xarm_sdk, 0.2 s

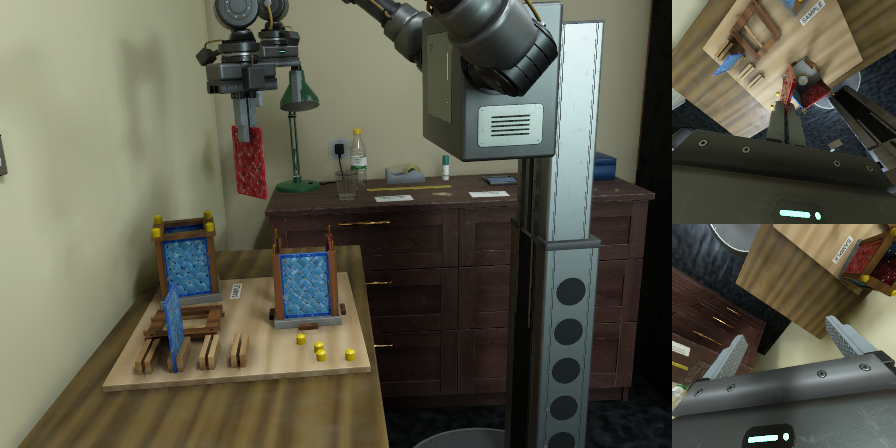R 466 -203 396, 0 0 -100, 71 71 0, 110. L 510 187 364, 0 1 -100, -80 -61 0, 2. Base. Camera 414 1244 488, -5 -96 -27, -100 6 -5
right.set_servo_cartesian([466.3, -203.2, 395.9, -179.9, -0.1, 134.9])
right.set_gripper_position(850)
left.set_servo_cartesian([510.0, 187.4, 363.6, -179.8, 0.3, -52.7])
left.set_gripper_position(17)
base.move(0.0, 0.0, 0.0)

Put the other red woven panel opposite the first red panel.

right.set_servo_cartesian([466.5, -203.3, 395.7, -179.9, 0.0, 134.9])
left.set_servo_cartesian([489.6, 172.7, 358.3, -180.0, 0.0, -62.4])
left.set_gripper_position(1)
base.move(0.1, 0.0, 0.0)
